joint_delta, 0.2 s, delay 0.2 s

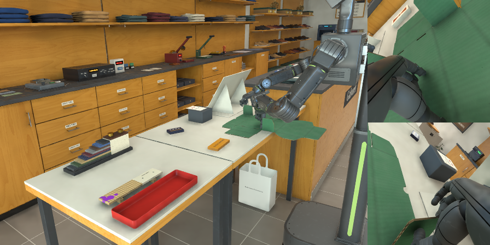R joints 57 41 -83 80 72 -22 -7, 587 -123 859, 15 15 -98, 69 69 21, 28, tips 17 11 90, 13 68 92, 5 36 62, -8 34 56, -18 33 50. L joints 26 28 -54 98 55 -59 -32, 419 28 810, 1 2 -100, -22 97 2, 62, tips 13 11 103, 13 -92 103, 5 -37 62, -8 -34 56, -18 -33 50. Torso joints 790. Base. Camera -145 1662 1372, 54 -78 -31, -83 -56 -3

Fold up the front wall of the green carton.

R523529513545498465521501t497499500i500500500m499500500r500500501l500500501 L497495495482499507491485t501488503i501502500m500501500r500500500l500500500 T499 B500500500
